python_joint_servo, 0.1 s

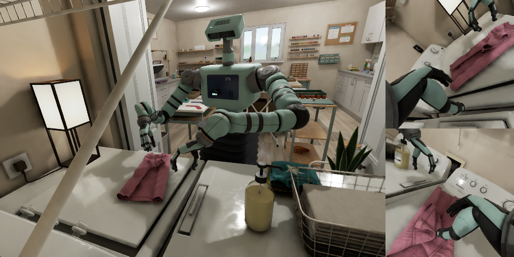R joints 26 30 -11 106 78 -86 37, 496 -152 99, -2 37 -93, 91 39 14, 40, tips 12 13 105, 17 65 105, 3 66 105. L joints 58 44 -51 88 83 -57 17, 570 96 108, 11 -12 -99, -68 72 -16, 53, tips 13 -7 104, 18 -72 105, 4 -72 105. Torso joints 344. Base. Camera 1015 464 470, -76 -55 -35, -57 82 -6
right.servo_j([0.459, 0.531, -0.192, 1.854, 1.354, -1.501, 0.653])
right.gripper.move(0.040)
right.move_thumb(0.012, 0.013, 0.105)
right.move_index(0.017, 0.065, 0.105)
right.move_middle(0.003, 0.066, 0.105)
left.servo_j([1.004, 0.769, -0.885, 1.530, 1.452, -0.998, 0.293])
left.gripper.move(0.053)
left.move_thumb(0.013, -0.007, 0.104)
left.move_index(0.018, -0.072, 0.105)
left.move_middle(0.004, -0.072, 0.105)
torso.move(0.344)
base.move(0.000, 0.000, 0.000)

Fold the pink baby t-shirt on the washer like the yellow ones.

right.servo_j([0.477, 0.552, -0.194, 1.858, 1.358, -1.521, 0.651])
left.servo_j([1.020, 0.735, -0.892, 1.486, 1.446, -0.995, 0.279])
